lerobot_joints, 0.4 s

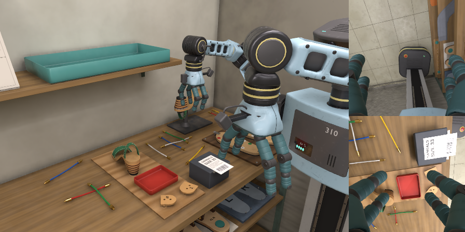R joints 39 124 -15 117 -54 100 101, 294 -415 292, 1 0 -100, -7 100 0, 54, tips 19 -35 131, 19 35 131, -19 35 131, -19 -35 131. L joints 142 10 -128 57 -35 102 -56, 503 109 375, 0 0 -100, 0 -100 0, 112, tips 19 66 131, 19 -66 131, -19 -66 131, -19 66 131. Torso joints 619. Base. Camera 859 436 675, -46 -80 -39, -87 50 0
{"right_j1.pos": 39.4, "right_j2.pos": 123.7, "right_j3.pos": -15.3, "right_j4.pos": 117.5, "right_j5.pos": -53.6, "right_j6.pos": 100.5, "right_j7.pos": 100.8, "right_grip.pos": 48, "right_thumb_x.pos": 18.6, "right_thumb_y.pos": -34.8, "right_thumb_z.pos": 131.2, "right_index_x.pos": 18.6, "right_index_y.pos": 35.4, "right_index_z.pos": 131.4, "right_middle_x.pos": -18.6, "right_middle_y.pos": 35.4, "right_middle_z.pos": 131.4, "right_ring_x.pos": -18.6, "right_ring_y.pos": -35.4, "right_ring_z.pos": 131.4, "left_j1.pos": 142.4, "left_j2.pos": 10.1, "left_j3.pos": -128.1, "left_j4.pos": 57.1, "left_j5.pos": -35.2, "left_j6.pos": 101.6, "left_j7.pos": -55.5, "left_grip.pos": 100, "left_thumb_x.pos": 18.6, "left_thumb_y.pos": 66.1, "left_thumb_z.pos": 131.0, "left_index_x.pos": 18.6, "left_index_y.pos": -66.1, "left_index_z.pos": 131.0, "left_middle_x.pos": -18.6, "left_middle_y.pos": -66.1, "left_middle_z.pos": 131.0, "left_ring_x.pos": -18.6, "left_ring_y.pos": 66.1, "left_ring_z.pos": 131.0, "t1.pos": 618.8, "forward.pos": 0.0, "left.pos": 0.0, "turn_left.pos": 0.0}

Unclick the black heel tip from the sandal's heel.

{"right_j1.pos": 66.9, "right_j2.pos": 138.9, "right_j3.pos": -52.4, "right_j4.pos": 123.0, "right_j5.pos": -63.6, "right_j6.pos": 98.1, "right_j7.pos": 74.7, "right_grip.pos": 35, "right_thumb_x.pos": 18.6, "right_thumb_y.pos": -30.7, "right_thumb_z.pos": 130.2, "right_index_x.pos": 18.6, "right_index_y.pos": 29.9, "right_index_z.pos": 130.5, "right_middle_x.pos": -18.6, "right_middle_y.pos": 29.9, "right_middle_z.pos": 130.5, "right_ring_x.pos": -18.6, "right_ring_y.pos": -29.9, "right_ring_z.pos": 130.5, "left_j1.pos": 142.3, "left_j2.pos": 10.0, "left_j3.pos": -128.2, "left_j4.pos": 56.9, "left_j5.pos": -35.3, "left_j6.pos": 101.6, "left_j7.pos": -55.6, "left_grip.pos": 100, "left_thumb_x.pos": 18.6, "left_thumb_y.pos": 66.1, "left_thumb_z.pos": 131.0, "left_index_x.pos": 18.6, "left_index_y.pos": -66.1, "left_index_z.pos": 131.0, "left_middle_x.pos": -18.6, "left_middle_y.pos": -66.1, "left_middle_z.pos": 131.0, "left_ring_x.pos": -18.6, "left_ring_y.pos": 66.1, "left_ring_z.pos": 131.0, "t1.pos": 618.9, "forward.pos": 0.0, "left.pos": 0.0, "turn_left.pos": 0.0}
